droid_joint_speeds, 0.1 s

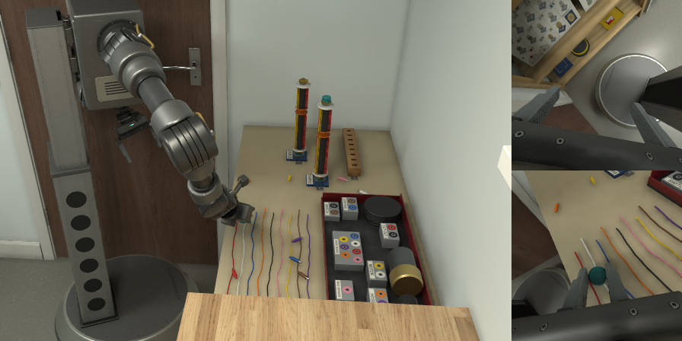R joints 48 79 -120 112 17 0 -130, 336 -385 822, 50 52 -69, 72 -69 0, 27. L joints -29 28 -68 136 56 -60 105, 134 105 808, 30 -34 -89, -95 -18 -25, 110. Torso joints 819. Base. Camera -96 -1647 1814, 30 79 -53, 94 -34 1

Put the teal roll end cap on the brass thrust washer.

[0.22, -0.02, 0.13, 0.21, -0.31, -0.25, 0.11, 0.99, 0.02, 0.01, 0.00, 0.00, -0.01, -0.02, 0.03, 0.00, 0.000, 0.000, 0.000, 0.00]
